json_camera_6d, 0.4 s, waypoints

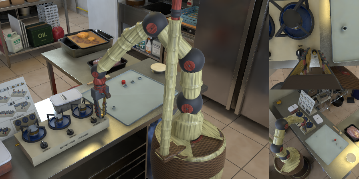R -192 137 1593, -1 84 54, 76 -35 56, 25. Camera 1960, 1 -84 -54
{"arm": {"position": [-0.192, 0.137, 1.593], "rotation": [-0.655, -0.416, 0.631, 0.756, -0.346, 0.556], "gripper": 0.025}}

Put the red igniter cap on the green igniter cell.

{"arm": {"position": [-0.186, 0.097, 1.598], "rotation": [-0.654, -0.418, 0.631, 0.756, -0.349, 0.554], "gripper": 0.043}}
